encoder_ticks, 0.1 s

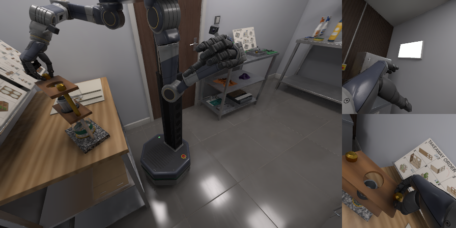R joints 49 100 -92 109 70 -60 53, 502 -137 1179, 0 0 -100, 96 26 0, 18, tips 14 30 124, 24 63 125, 6 63 125, -10 42 56, -22 41 51. L joints 89 11 19 113 101 -92 -10, 239 476 1281, 92 -28 -26, -38 -63 -67, 96, tips 15 12 123, 21 -106 124, 4 -106 125, -13 -107 122, -28 -104 102. Torso joints 744. Base. Camera 497 667 1385, -53 -58 -62, -71 70 -5
2610,3185,1000,3288,2840,1370,2651,18,14,30,124,24,63,125,6,63,125,-10,42,56,-22,41,51,3057,2174,2267,3331,3200,996,1930,96,15,12,123,21,-106,124,4,-106,125,-13,-107,122,-28,-104,102,744,0,0,2048

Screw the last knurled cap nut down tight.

2508,3204,984,3287,2761,1181,2994,3,19,46,119,23,55,122,6,56,122,-10,42,56,-22,41,51,3057,2175,2266,3331,3200,996,1930,96,15,12,123,21,-106,124,4,-106,125,-13,-107,122,-28,-104,102,744,0,0,2048
